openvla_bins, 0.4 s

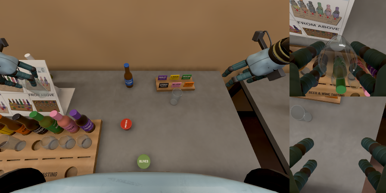R 331 -68 448, -6 27 96, 98 -16 11, 66, tips 19 -41 131, 19 41 131, -19 41 131, -19 -41 131. L -452 -61 485, -2 38 92, 99 -14 8, 33, tips 19 24 130, 19 -25 131, -19 -24 131, -19 25 131. Base. Head 0 57. Camera 1465, 0 -54 -84

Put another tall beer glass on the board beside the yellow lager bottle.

128 128 128 128 128 128 151 128 128 128 128 128 128 128 128 128 128 128 128 76 156 86 127 132 134 42 128 128 128 128 128 128 128 128 128 128 128 128 128 128 128 128 128
